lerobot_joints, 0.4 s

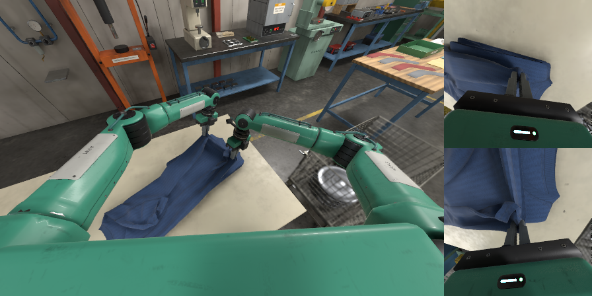R joints 63 31 -78 96 80 -84 22, 545 -82 908, -16 19 -97, 62 -74 -25, 6. L joints 77 4 -92 46 81 -93 83, 710 60 904, -16 18 -97, 62 -74 -25, 7. Torso joints 715. Base. Head -3 52. Camera 132 -5 1499, 62 -3 -79, -5 -100 0
{"right_j1.pos": 63.5, "right_j2.pos": 31.3, "right_j3.pos": -78.2, "right_j4.pos": 96.4, "right_j5.pos": 80.3, "right_j6.pos": -84.4, "right_j7.pos": 22.1, "right_grip.pos": 5, "left_j1.pos": 76.9, "left_j2.pos": 3.6, "left_j3.pos": -92.0, "left_j4.pos": 45.6, "left_j5.pos": 81.0, "left_j6.pos": -92.8, "left_j7.pos": 83.1, "left_grip.pos": 6, "t1.pos": 714.6, "forward.pos": 0.0, "left.pos": 0.0, "turn_left.pos": 0.0, "pan.pos": -2.9, "tilt.pos": 51.6}

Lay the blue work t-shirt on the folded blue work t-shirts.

{"right_j1.pos": 61.8, "right_j2.pos": 31.4, "right_j3.pos": -79.3, "right_j4.pos": 93.1, "right_j5.pos": 77.5, "right_j6.pos": -82.4, "right_j7.pos": 19.0, "right_grip.pos": 4, "left_j1.pos": 74.8, "left_j2.pos": -0.3, "left_j3.pos": -91.8, "left_j4.pos": 38.1, "left_j5.pos": 79.6, "left_j6.pos": -88.8, "left_j7.pos": 79.9, "left_grip.pos": 5, "t1.pos": 714.6, "forward.pos": 0.0, "left.pos": 0.0, "turn_left.pos": 0.0, "pan.pos": -3.0, "tilt.pos": 51.5}
